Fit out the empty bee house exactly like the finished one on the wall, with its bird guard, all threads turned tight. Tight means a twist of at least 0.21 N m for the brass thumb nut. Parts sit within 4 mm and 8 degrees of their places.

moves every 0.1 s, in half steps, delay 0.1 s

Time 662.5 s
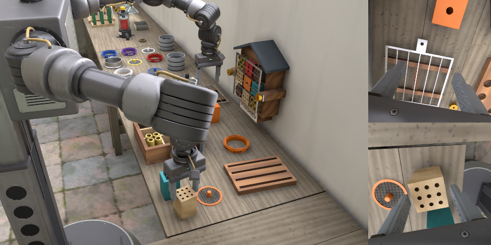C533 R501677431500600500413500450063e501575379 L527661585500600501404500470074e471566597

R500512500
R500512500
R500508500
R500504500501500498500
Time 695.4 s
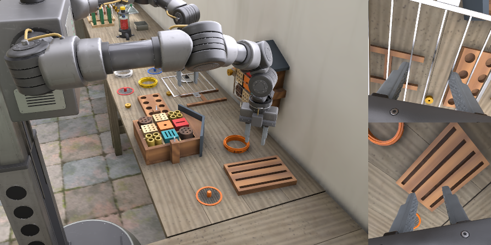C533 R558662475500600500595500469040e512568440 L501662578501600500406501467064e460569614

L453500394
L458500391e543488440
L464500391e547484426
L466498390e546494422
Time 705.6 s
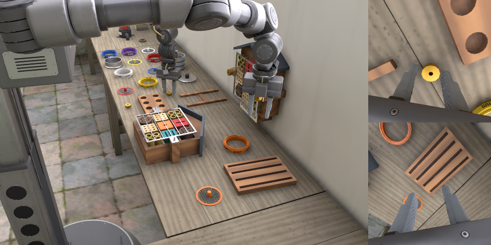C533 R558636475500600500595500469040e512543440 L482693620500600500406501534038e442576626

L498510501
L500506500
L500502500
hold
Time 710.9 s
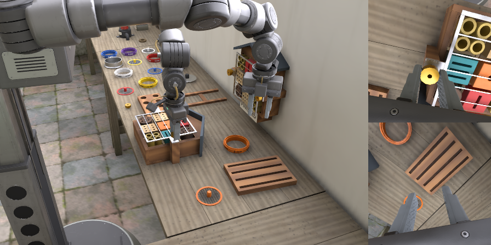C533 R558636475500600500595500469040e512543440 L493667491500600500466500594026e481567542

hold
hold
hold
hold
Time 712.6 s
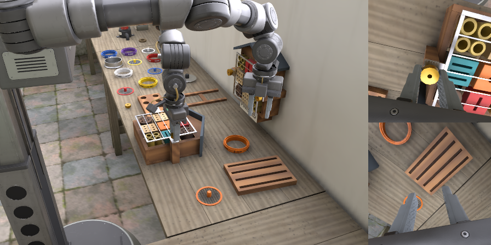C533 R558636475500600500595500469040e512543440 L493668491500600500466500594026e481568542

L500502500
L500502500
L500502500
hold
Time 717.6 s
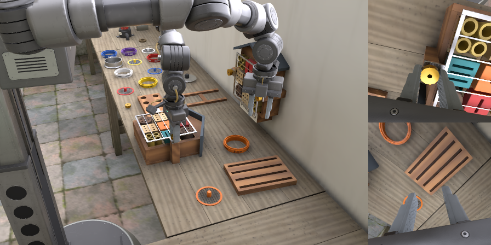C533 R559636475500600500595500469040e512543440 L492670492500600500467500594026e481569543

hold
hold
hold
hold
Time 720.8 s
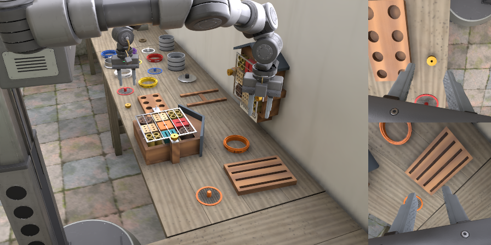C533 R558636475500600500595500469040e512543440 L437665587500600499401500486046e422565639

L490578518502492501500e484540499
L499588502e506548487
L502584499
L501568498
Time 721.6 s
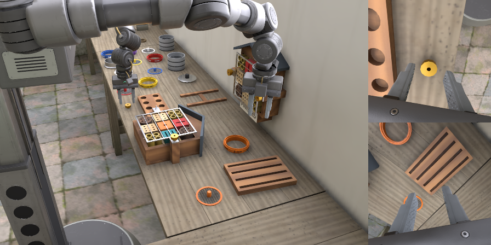C533 R558636475500600500595500469040e512543440 L435689590500600500402500482046e421579636

hold
hold
L499500502500500500492
L499504502
L500510500
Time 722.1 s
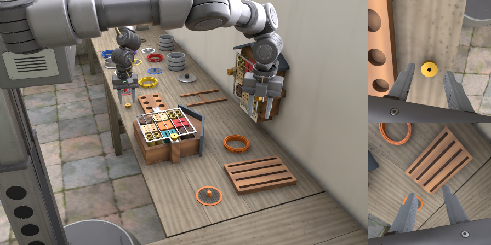C533 R558636475500600500595500469040e512543440 L436689590500600500402500483046e420579636

L500512500
L500512500
L500512500
L500510500
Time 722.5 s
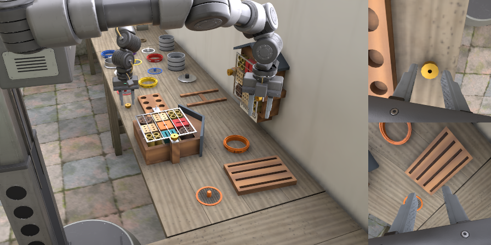C533 R558636475500600500595500469040e512543440 L436692590500600500402500482038e421581636

L500510500
L500510500
L500510500
hold
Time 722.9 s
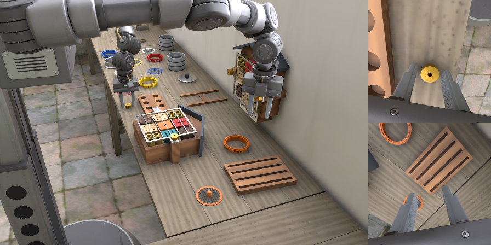C533 R558636475500600500595500469040e512543440 L436694590500600500402500482038e421582635

L499502498
hold
hold
L500500500500500500462
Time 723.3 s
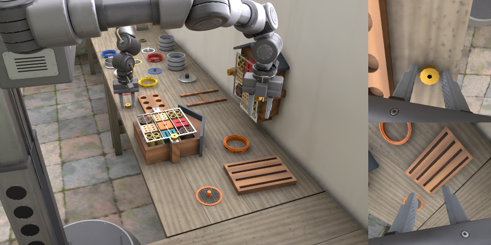C533 R558636475500600500595500469040e512543440 L436694590500600500402500482038e421583635

hold
hold
hold
R498500499500498500500 L500494500
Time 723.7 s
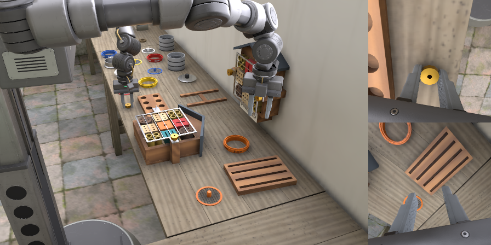C533 R558636475500600500595500469040e512543440 L436695590500600500402500482026e421583635

R489504503500492500500 L500476500
R477508506500484500500 L500454500
R462512509500474500500 L500426500e497452518
R453516511500466500500 L500404500e498438520
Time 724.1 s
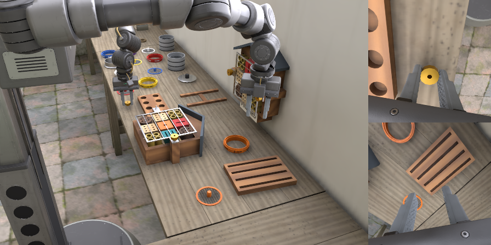C533 R555638476500600500597500477040e512542438 L436688590500600500402500482026e420577637

R448518512500462500500 L501396498500498500500e499436516
R447520511500460500500 L508400488499494502500
R446518513500460500500 L529420465499484502500
R448520512500462500500 L551446442499474502500
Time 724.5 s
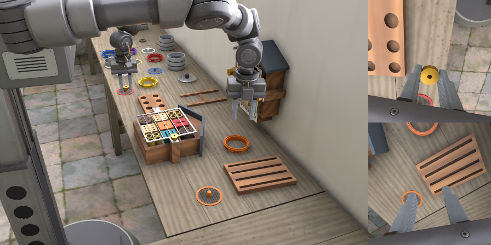C533 R544641479501600500600499505040e512541435 L437666588500600500402500479026e423565639

R450520512500462500500 L564474425502468501500
R451522510499462502500 L568492418502464501500
R448520512499462502500 L572498415500462500500e610504418
R446518513502462501500 L569498416498462499500e595498420
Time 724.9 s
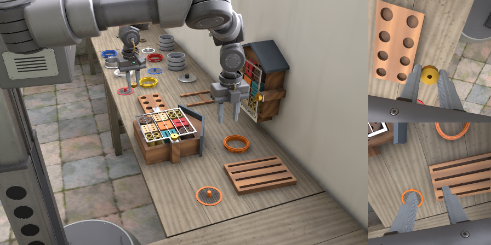C533 R533646481500600500594500533040e512541435 L451662572500600500410500456026e448565624

R446516513500460500500 L566500420498464499500
R446518513500460500500e500512506 L567500418500464500500
R448520514500462500500e501524502 L566500420500464500500
R448520512499462502500 L561504429500466500500
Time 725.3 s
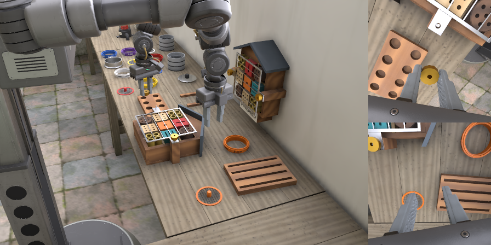C533 R521650484501600500580499559040e512543436 L465662555500600500425500434026e464565607

R448520512499462502500 L542518452498478499500
R446518513500462500500 L517528478499490498500
R445518515500462500500e502524509 L503520497
R445518517500460500500e501530511
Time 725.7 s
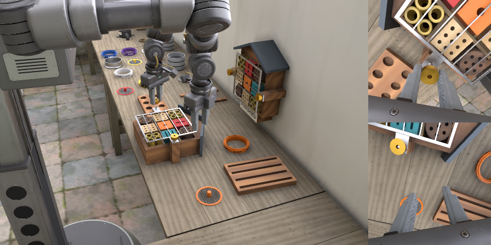C533 R511654487500600500560500580040e512546439 L473666546500600500435500424026e468569600

R446520513500462500500 L500500500500500500500
R447522511500462500500 L499502498
R451518510500462500500
R452516513500464500500
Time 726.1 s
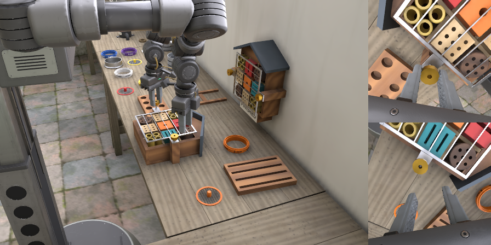C533 R499658490501600500535500594040e511550444 L473666546500600500435500424026e467569600

R462512509500474500500
R473508506500482500500
R489504503
hold
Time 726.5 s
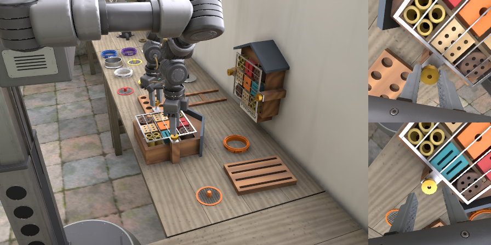C533 R492661492501600500518500598040e510552448 L472666546500600500435500424026e467569600

R501500498499500502500
hold
hold
hold
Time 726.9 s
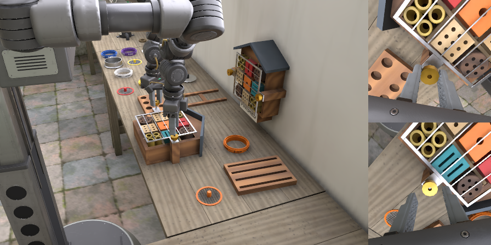C533 R492661491500600500517500598040e510552448 L473666546500600500435500424026e467569600

hold
L500500500
L500504500
L500508500
L500510500
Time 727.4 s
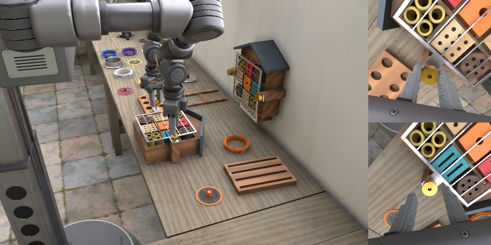C533 R492661491500600500517500598040e510552448 L473667546500600500435500424026e467570600

L500510500
L500510500
L500508500
L498508499
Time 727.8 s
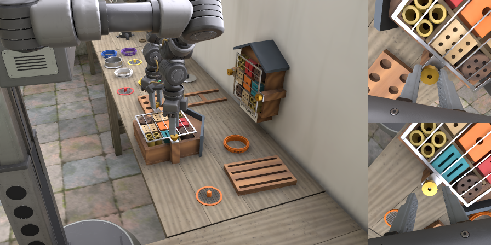C533 R492661491500600500517500598040e510552448 L473669546500600500435500424026e467571600

hold
L500502500
L500500500
hold
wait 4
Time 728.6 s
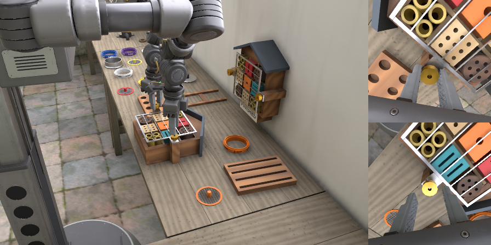C533 R492661491500600500517500598040e510552448 L473670546500600500435500424026e467572600

R500518500500504500497
R501538498500506500500
R501544498
R500538500
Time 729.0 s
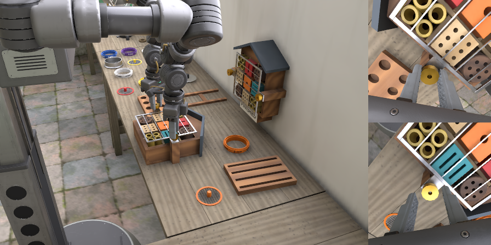C533 R492667491500600500520500598037e510557448 L473670546500600500435500424026e467572600

R498524499
R500508500
hold
R500498500500500500463
hold
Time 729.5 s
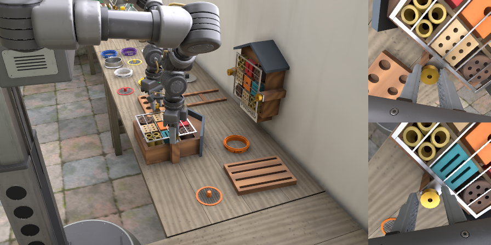C533 R492670491500600500520500598037e510560449 L473670546500600500435500424026e467572600

R500500500
hold
R501500498500508500500 L500500500500506500500
R500500500500544500500 L500500500500540500500
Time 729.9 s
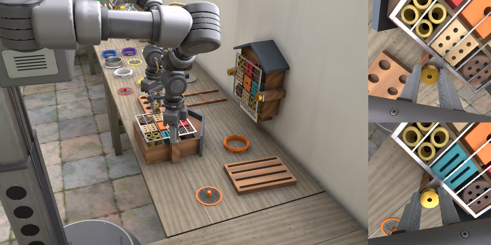C533 R492670491500600500521500598026e510560448 L473670546500600500435500424026e467572600

R500500500500582500500 L500500500500576500500
R500500500500600500500 L500500500500592500500
R501500498500602500500 L500500500500596500500e509484492
R501500498500602500500 L500500500500596500500
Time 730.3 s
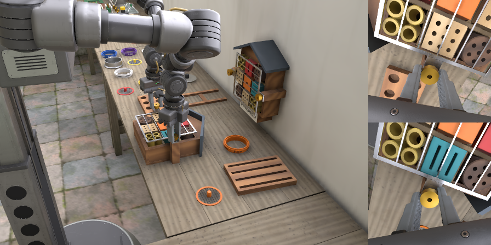C533 R492670491500600500572500570026e510565445 L473670546500600500405500469026e468569599

R501500498500606500500 L500500500500598500500
R501500498500604500500 L500500500500598500500e509482492
R501500498500606500500 L500500500501598498500
R501500498500604500500e497520489 L500500500501596498500
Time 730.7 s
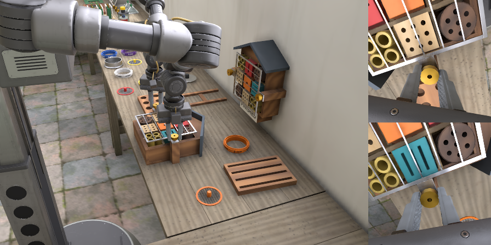C533 R492670491500600500600500509026e509569442 L473670546500600499405500532026e469567598

R499500498500604500500 L500500500500598500500
R499500498500604500500 L500500500500596500500
R499500498499604502500 L500498500501598498500
R499500498499602502500 L500498500501596498500e499500502
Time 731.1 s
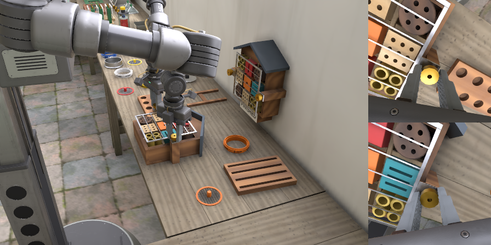C533 R492670491500600500571500430026e508575439 L473670546500600500457500590026e471563595

R499500498500604500500e500500500 L500498500500596500500
R498500499500606500500 L500498500500598500500
R498500499500604500500e500500500 L500498500501598498500e499500502
R498500499500606500500e501494502 L500498500500598500500
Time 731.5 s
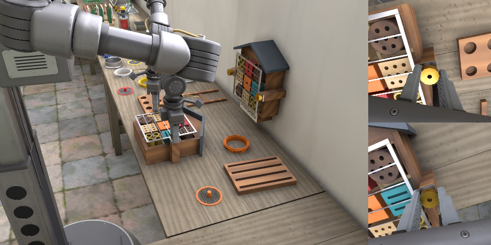C533 R492670491500600500502500400026e508576439 L473670546500600500527500596026e471563595

R498500499500604500500 L500498500498598499500e499496504
R498500499500604500500e501494502 L500498500498598499500
R498500499500604500500 L500498500500598500500e496506507
R498500499500604500500e500500500 L500498500500598500500
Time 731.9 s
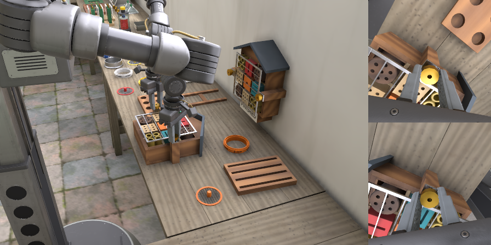C533 R492670491500600500432500427026e508576439 L473670546500600500584500554026e471563595

R498500499500602500500e502494501 L500498500500596500500
R500500500500604500500 L500498500500596500500e503492497
R500500500500604500500e501500498 L500498500500598500500e496508507
R500498500500604500500e502494499 L500498500500598500500
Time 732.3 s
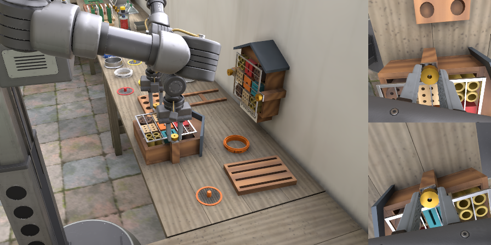C533 R492670491500600500400500495026e508576439 L473670546500600500599500486026e471564595

R500498500500604500500 L500498500500596500500
R500498500500606500500e501498498 L500498500500598500500
R500498500500598500500e501494502 L500498500500592500500
R500498500500562500500 L500498500500558500500
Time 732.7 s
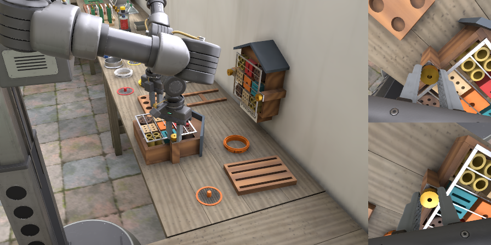C533 R492670491500600500424500566026e508575439 L473670546500600500565500424026e472561594

hold
R500498500500504500500
hold
hold
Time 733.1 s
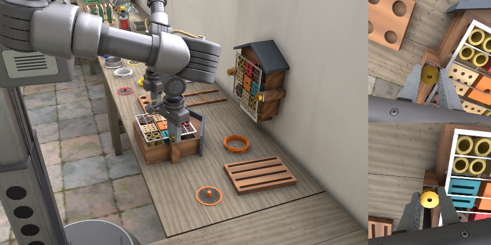C533 R492670491500600500438500578026e508576439 L473670546500600500552500414026e473561594

hold
hold
hold
R500496500
hold
hold
R500496500500500500510 L500498500500500500510
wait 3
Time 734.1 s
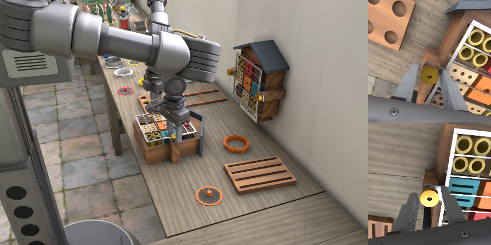C533 R492670491500600500438500578036e508575439 L473669546500600500552500414036e473561594

R499500498500476500500 L498500499500476500500
R498500499500432500500 L500500500500434500500
R500500500500402500500e505476510 L500500500500404500500
R500500500500392500500 L498500501500392500500
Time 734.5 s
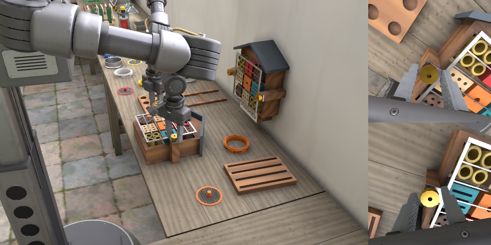C533 R492670491500600500411500547036e509573440 L473669546500600500581500442036e472563595

R500498500500390500500 L498500501500390500500
R498500499500392500500e504472514 L500500500500392500500
R500500500500392500500 L500500500500392500500
R500500500500390500500 L500500500500390500500e494510507
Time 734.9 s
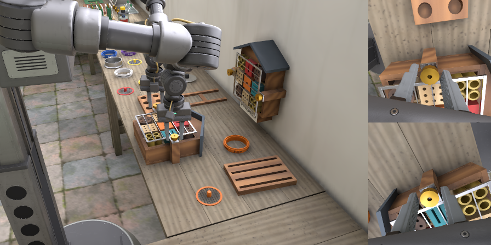C533 R492670491500600500405500468036e510567443 L473669546500600500598500519036e469567598

R500500500500392500500 L500500500500390500500
R500500500500392500500 L501500498500392500500
R498498499500392500500 L498500499500392500500
R498498499500390500500e500488508 L498500499500390500500
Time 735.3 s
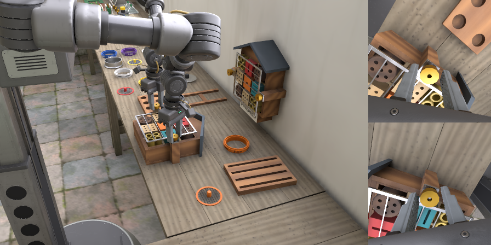C533 R492670491500600500457500410036e510563446 L473670546500600499554501584036e468570599

R500500500500392500500 L500500500500392500500
R500500500500392500500e501492502 L500500500500392500500
R500500500500390500500e501502498 L500500500502390501500
R500500500500392500500 L500500500502392501500
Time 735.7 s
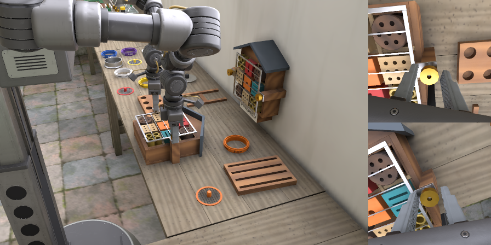C533 R492670491500600500536500407036e510562447 L472670546500600500477500597036e466574600

R500500500500392500500e501500498 L501500498500392500500
R500500500500390500500e502504494 L500500500500390500500e494510505
R498500499500390500500e502504494 L500498500500392500500e499498502
R500498500500390500500 L500500500500390500500e504490499
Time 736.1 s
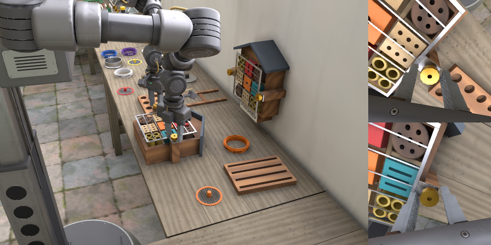C533 R492670491500600500592500461036e510562447 L473669546500600500414500551036e465576601

R500500500500392500500e501500498 L500500500500390500500
R500500500500392500500 L500500500500390500500
R501500498500390500500e500506494 L500500500500392500500e502496501
R500498500500388500500 L498500499499390502500e505490497
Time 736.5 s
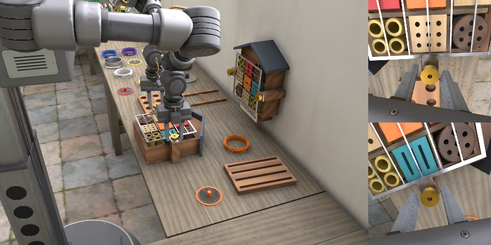C533 R492670491500600500592500540036e510562447 L473670546500600500404500473036e465576601

R498500499500392500500e501500498 L500498500499392502500
R500500500500392500500e500500500 L500500500500392500500
R500500500500416500500 L500500500500414500500
R500500500500460500500 L500500500500458500500
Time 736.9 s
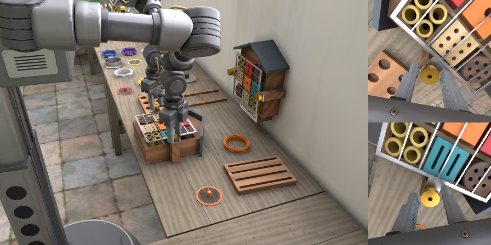C533 R492670491500600500541500591036e510561447 L473670546500600500447500415036e464577601

R498500499500488500500 L500500500
hold
hold
R500500500500502500464 L500498500500500500464
hold
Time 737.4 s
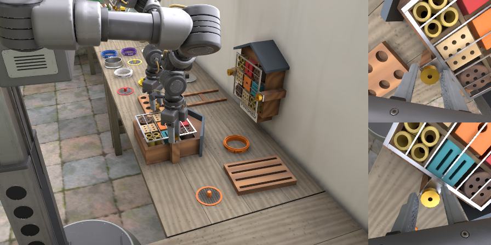C533 R492670491500600500536500593036e510561447 L473670546500600500452500412036e464577601

L500500500
hold
hold
hold
R500500500499524502500 L500500500500524500500
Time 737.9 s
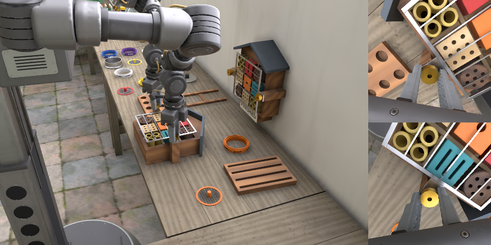C533 R492670491500600500537500593026e510561448 L473669546500600500452500412026e464577601

R500500500499566502500 L500500500500568500500
R500500500500598500500 L500500500500598500500e509482497
R501498498500610500500 L500500500500608500500
R501498498500612500500 L500500500500610500500
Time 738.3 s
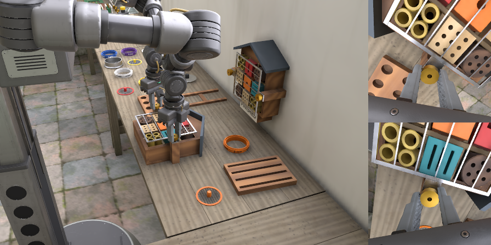C533 R492670491500600500578500563026e510565444 L473669546500600500415500447026e466574601

R501498498500612500500 L500500500500610500500
R500498500499610502500 L500500500500608500500e508484494
R500498500499610502500 L500500500500608500500
R498498499500610500500 L500500500500608500500
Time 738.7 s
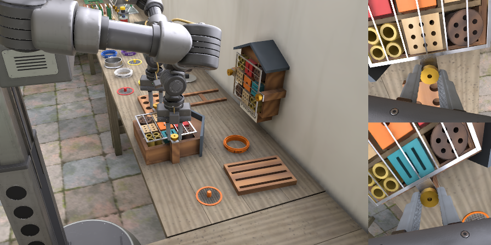C533 R492670491500600500599500485026e509571441 L473669546500600500403500526026e467571599

R499498498500610500500e497518489 L500500500501608498500e510482495
R499498498500612500500 L500500500500608500500
R498498499500610500500 L500500500500608500500
R498498499500610500500e500500500 L500500500499608498500
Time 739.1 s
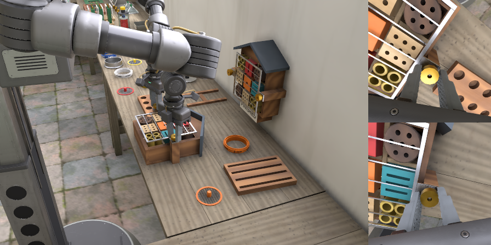C533 R492670491500600500557500418026e508576439 L473670546500600500450500587026e469568598

R498498499500610500500 L500500500500608500500
R498498499500610500500e502494499 L500500500500608500500e509480490
R498498499500612500500e502494501 L500500500498610499500
R498498499500610500500e502494501 L500500500498610499500
